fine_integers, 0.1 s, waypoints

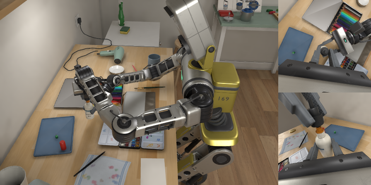R 548 47 101, 47 83 -31, 87 -49 0, 41. L 548 49 187, 18 -44 -88, -92 -39 0, 27. Base. Camera 202 998 944, 8 -80 -60, -99 -10 0
54782,4733,10136,-18564,-10793,-13513,4083,54774,4894,18688,23331,-15531,5933,2668,0,0,0

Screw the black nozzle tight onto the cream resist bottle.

54878,4761,10152,-18558,-10791,-13518,2980,54748,4757,16663,23369,-15494,5995,2079,-3,-15,8
